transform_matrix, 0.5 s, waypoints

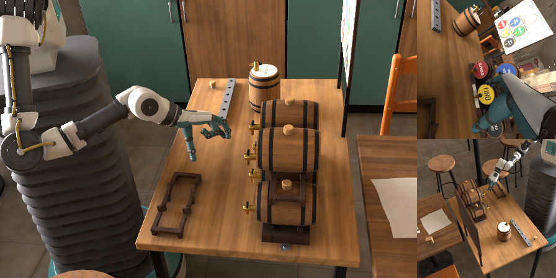R 405 -340 166, 29 -28 -92, 90 42 15, 96, tips 15 -10 124, 24 102 125, 6 105 125, -10 40 66, -21 39 59. Base. Camera 278 -1294 918, 10 79 -60, 97 -20 -10
matrix: -0.341 0.896 0.286 0.405 0.865 0.418 -0.279 -0.340 -0.369 0.153 -0.917 0.166; gripper: 0.096; thumb: 0.015 -0.010 0.124; index: 0.024 0.102 0.125; middle: 0.006 0.105 0.125; ring: -0.010 0.040 0.066; little: -0.021 0.039 0.059
base: 0.000 0.000 0.000

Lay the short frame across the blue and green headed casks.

matrix: 0.145 0.987 0.068 0.333 0.984 -0.137 -0.118 -0.365 -0.107 0.084 -0.991 0.124; thumb: 0.015 -0.011 0.124; index: 0.024 0.104 0.125; ring: -0.010 0.041 0.066; little: -0.022 0.040 0.059
